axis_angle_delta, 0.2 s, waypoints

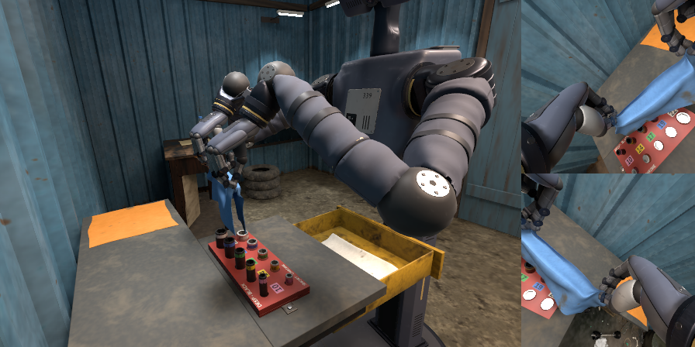R 524 -104 1025, 1 0 -100, 98 18 1, 0, tips 17 33 123, 23 48 124, 7 45 124, -10 43 56, -22 41 51. L 523 80 1024, 0 0 -100, -98 19 0, 0, tips 18 -38 123, 23 -50 126, 5 -38 120, -10 -43 56, -22 -42 51. Base. Camera 657 609 1207, -35 -89 -29, -93 38 -5

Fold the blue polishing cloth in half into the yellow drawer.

right position: 0.0 0.0 0.0; rotation: -0.14 -0.01 0.99 0.5; thumb: 0.0 1.7 -0.6; index: -0.2 -0.6 -0.3; middle: -0.2 -0.7 -0.4; ring: 0.0 0.0 0.0; little: 0.0 0.0 0.0
left position: 0.1 0.0 0.0; rotation: -0.09 0.86 0.51 0.4; thumb: 0.0 -1.8 -0.7; index: -0.3 1.2 -0.5; middle: 0.0 0.1 -0.1; ring: 0.0 0.0 0.0; little: 0.1 0.1 0.1
base: -1.4 0.0 0.4
